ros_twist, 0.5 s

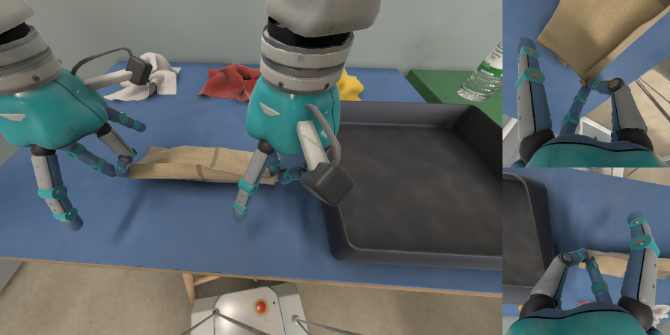R 291 -70 80, 0 0 -100, 76 65 0, 0, tips 0 -6 124, 75 0 122, 0 4 127, -75 0 122. L 336 152 73, 0 -1 -100, -26 -96 1, 0, tips 0 13 122, 85 0 118, 0 0 124, -75 0 122. Base. Head -9 52. Camera 151 -11 278, 61 -9 -79, -15 -99 0

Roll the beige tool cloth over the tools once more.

right_twist: {linear: {x: -0.011, y: 0.003, z: -0.030}, angular: {x: 0.00, y: 0.00, z: 0.00}}
right_gripper: {position: 0.000}
right_thumb: {thumb_x: 0.000, thumb_y: 0.000, thumb_z: 0.000}
right_index: {index_x: 0.000, index_y: 0.000, index_z: 0.000}
right_middle: {middle_x: 0.000, middle_y: 0.000, middle_z: 0.000}
right_ring: {ring_x: 0.000, ring_y: 0.000, ring_z: 0.000}
left_twist: {linear: {x: -0.010, y: 0.003, z: -0.027}, angular: {x: 0.00, y: 0.00, z: 0.00}}
left_gripper: {position: 0.000}
left_thumb: {thumb_x: 0.000, thumb_y: 0.000, thumb_z: 0.000}
left_index: {index_x: 0.000, index_y: 0.000, index_z: 0.000}
left_middle: {middle_x: 0.000, middle_y: 0.000, middle_z: 0.000}
left_ring: {ring_x: 0.000, ring_y: 0.000, ring_z: 0.000}
cmd_vel: {linear: {x: 0.000, y: 0.000}, angular: {z: 0.000}}
head: {pan: 0.00, tilt: 0.00}
